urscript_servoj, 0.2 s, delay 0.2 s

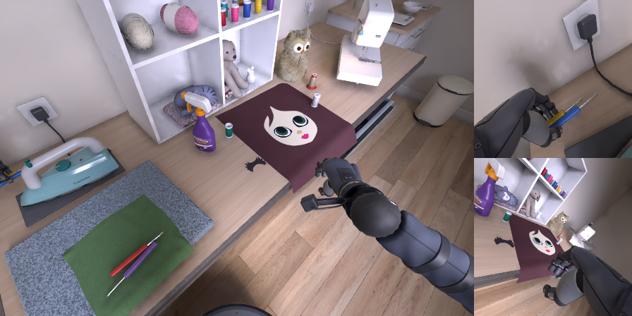R joints 6 50 -31 137 0 -73 58, 463 -225 868, 34 -1 -94, 94 -5 34, 28, tips 15 25 124, 22 68 125, 4 68 125, -13 69 122, -27 71 109. L joints 28 57 -8 48 49 -49 18, 535 719 793, 10 -8 -99, -72 -70 -2, 21, tips 15 -28 124, 21 -64 125, 4 -62 126, -13 -61 121, -27 -60 109. Torso joints 661. Base. Head 0 50. Camera 127 0 1368, 64 0 -77, 0 -100 0
servoj([0.1130, 0.8718, -0.5418, 2.3970, -0.0039, -1.2800, 1.0178]) # right
rq_move(181) # right
set_thumb([0.015, 0.025, 0.124]) # right
set_index([0.022, 0.068, 0.125]) # right
set_middle([0.004, 0.068, 0.125]) # right
set_ring([-0.013, 0.069, 0.122]) # right
set_little([-0.027, 0.071, 0.109]) # right
servoj([0.4822, 1.0000, -0.1343, 0.8447, 0.8627, -0.8496, 0.3062]) # left
rq_move(200) # left
set_thumb([0.015, -0.028, 0.124]) # left
set_index([0.021, -0.064, 0.125]) # left
set_middle([0.004, -0.062, 0.126]) # left
set_ring([-0.013, -0.061, 0.121]) # left
set_little([-0.027, -0.060, 0.109]) # left
set_torso([0.661])
set_base([0.000, 0.000, 0.0000])
set_head([-0.0001, 0.8743])

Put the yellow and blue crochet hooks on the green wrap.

servoj([0.1088, 0.8724, -0.5422, 2.3960, -0.0081, -1.2760, 1.0200]) # right
set_thumb([0.015, 0.026, 0.125]) # right
set_ring([-0.012, 0.068, 0.122]) # right
set_little([-0.028, 0.070, 0.109]) # right
servoj([0.4453, 1.0938, -0.1189, 0.9689, 0.9091, -0.9420, 0.3642]) # left
rq_move(239) # left
set_thumb([0.015, -0.047, 0.118]) # left
set_index([0.021, -0.055, 0.122]) # left
set_middle([0.004, -0.054, 0.123]) # left
set_ring([-0.012, -0.060, 0.121]) # left
set_little([-0.027, -0.059, 0.109]) # left
set_torso([0.662])
set_base([0.000, 0.000, -0.0005])
set_head([-0.0001, 0.8721])
